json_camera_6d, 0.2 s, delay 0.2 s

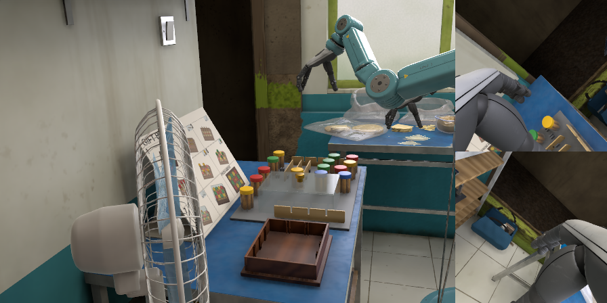R 705 -104 1760, 11 96 25, -90 -1 43, 96, tips 15 -12 123, 21 106 124, 4 106 125. L 313 -221 1524, 6 96 28, 91 6 -41, 96, tips 15 12 123, 21 -106 124, 4 -106 125. Base. Camera 1300, -6 -96 -28
{"right": {"position": [0.705, -0.104, 1.760], "rotation": [-0.413, 0.275, -0.868, -0.904, -0.006, 0.428], "gripper": 0.096, "thumb": [0.015, -0.012, 0.123], "index": [0.021, 0.106, 0.124], "middle": [0.004, 0.106, 0.125]}, "left": {"position": [0.313, -0.221, 1.524], "rotation": [0.413, -0.277, 0.868, 0.909, 0.060, -0.413], "gripper": 0.096, "thumb": [0.015, 0.012, 0.123], "index": [0.021, -0.106, 0.124], "middle": [0.004, -0.106, 0.125]}, "base": [0.000, 0.000, 0.000]}

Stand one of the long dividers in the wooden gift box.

{"right": {"position": [0.706, -0.104, 1.760], "rotation": [-0.413, 0.275, -0.868, -0.904, -0.006, 0.428], "gripper": 0.096, "thumb": [0.015, -0.012, 0.123], "index": [0.021, 0.106, 0.124], "middle": [0.004, 0.106, 0.125]}, "left": {"position": [0.320, -0.220, 1.520], "rotation": [0.557, -0.244, 0.794, 0.829, 0.101, -0.551], "gripper": 0.076, "thumb": [0.015, -0.003, 0.124], "index": [0.021, -0.090, 0.126], "middle": [0.004, -0.091, 0.125]}, "base": [0.000, 0.000, 0.000]}
